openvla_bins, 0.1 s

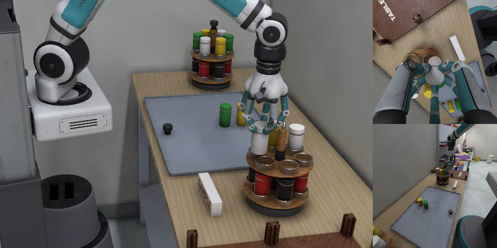R 193 3 1341, -3 89 46, -32 -44 84, 35, tips 0 -25 146, 24 -7 146, 15 21 146, -15 21 146, -25 -8 146. Base. Camera 873, 3 -89 -46

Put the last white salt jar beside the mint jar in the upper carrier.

131 132 130 128 128 128 33 128 128 128 128 128 128 128 128 128 128 128 128 128 128 128 128 128 128
